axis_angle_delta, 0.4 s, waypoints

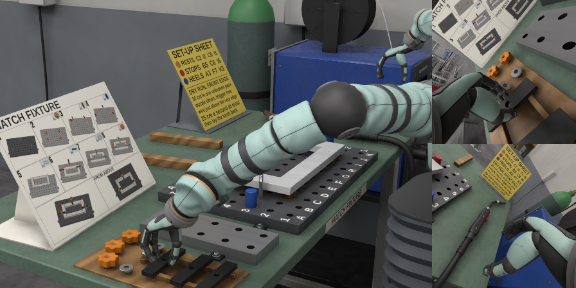R 411 -439 187, 0 0 -100, 100 -8 0, 64, tips 13 1 104, 18 78 105, 3 77 105. L 424 606 4, -1 -1 -100, -99 -12 1, 20, tips 12 -22 104, 17 -55 106, 3 -55 105. Base. Camera -351 1454 623, 58 -75 -32, -79 -61 0

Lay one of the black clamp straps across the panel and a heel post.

right position: 0.0 0.0 0.0; rotation: 0.44 0.90 0.02 0.1; thumb: 0.0 -0.1 0.0; index: 0.0 0.0 0.0
left position: 0.0 0.0 0.4; gripper: 0.6; thumb: 0.2 -2.5 -0.9; index: 0.0 1.7 -0.6; middle: 0.0 0.9 -0.3
base: 0.0 0.0 0.0
